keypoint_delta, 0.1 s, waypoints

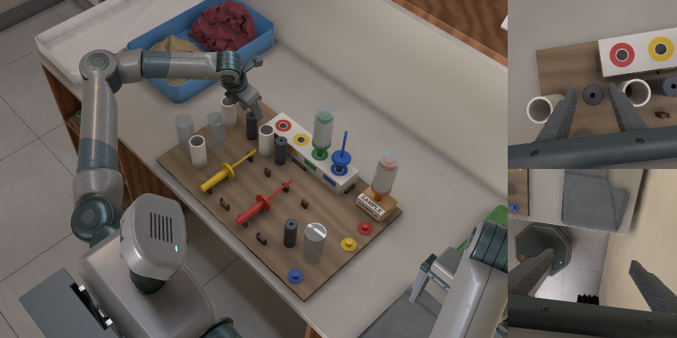R 341 983 404, 0 100 0, 68 0 -74, 128. L -9 1326 1231, 25 94 23, 68 0 -74, 53. Base. Camera 1461, 0 80 60, 100 0 0

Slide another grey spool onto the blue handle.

R500500500 L499537500501499502500499501 B500500500
